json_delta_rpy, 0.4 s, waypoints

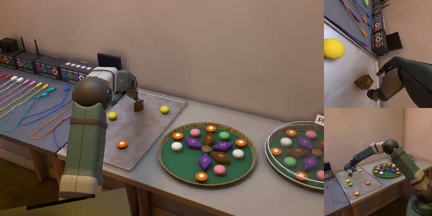R 733 -259 54, 19 -47 -86, 98 16 12, 30, tips 15 16 124, 15 78 125, 7 43 74. Base. Camera -579 -85 849, 82 -17 -54, -22 -97 -3

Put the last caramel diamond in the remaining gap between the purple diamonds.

{"arm": {"position": {"x": 0.1, "y": 0.9, "z": -14.1}, "rotation": {"roll": 0.1, "pitch": 0.1, "yaw": 0.2}, "thumb": {"thumb_x": 0.1, "thumb_y": -0.3, "thumb_z": 0.0}, "index": {"index_x": 0.0, "index_y": 0.2, "index_z": 0.0}, "middle": {"middle_x": 0.0, "middle_y": 0.0, "middle_z": -0.4}}}
